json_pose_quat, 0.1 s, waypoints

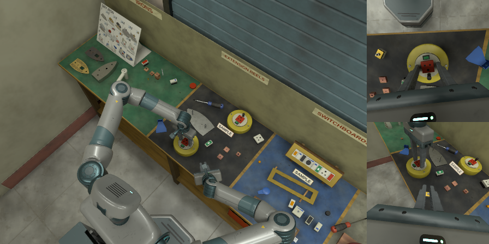R 516 27 133, 40 58 -71, 82 -57 -1, 12. L 573 221 61, 0 0 -100, -16 99 0, 57. Camera 105 -362 1657, 30 38 -88, 71 -70 -6
{"right": {"position": [0.516, 0.027, 0.133], "rotation": [0.179, -0.820, -0.426, -0.338], "gripper": 0.012}, "left": {"position": [0.573, 0.221, 0.061], "rotation": [0.001, 0.081, -0.997, 0.001], "gripper": 0.057}}

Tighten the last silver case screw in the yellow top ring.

{"right": {"position": [0.517, 0.027, 0.133], "rotation": [0.177, -0.824, -0.421, -0.336]}, "left": {"position": [0.572, 0.221, 0.062], "rotation": [0.002, 0.079, -0.997, 0.001]}}
